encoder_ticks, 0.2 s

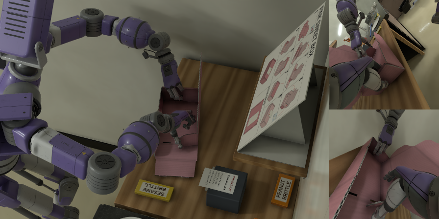R joints 115 44 -102 104 47 -33 18, 597 -79 892, 41 -7 -91, 50 85 16, 96, tips 15 -10 123, 24 103 125, 6 105 125, -10 40 66. L joints 97 45 -74 82 101 -54 -81, 605 140 874, 44 -4 -90, 15 99 3, 4, tips 16 -45 123, 24 -64 124, 6 -65 123, -10 -44 56. Torso joints 394. Base. Camera 418 -1266 2304, 6 68 -73, 99 -13 -4
3352,2552,886,3227,2582,1671,2252,96,15,-10,123,24,103,125,6,105,125,-10,40,66,3154,2559,1212,2986,3200,1438,1123,4,16,-45,123,24,-64,124,6,-65,123,-10,-44,56,394,0,0,2048

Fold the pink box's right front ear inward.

3395,2593,897,3292,2599,1652,2291,72,15,6,124,24,89,125,6,92,125,-10,40,66,3150,2551,1205,2972,3194,1436,1118,0,19,-71,110,22,-52,121,5,-57,120,-10,-43,56,393,0,0,2048
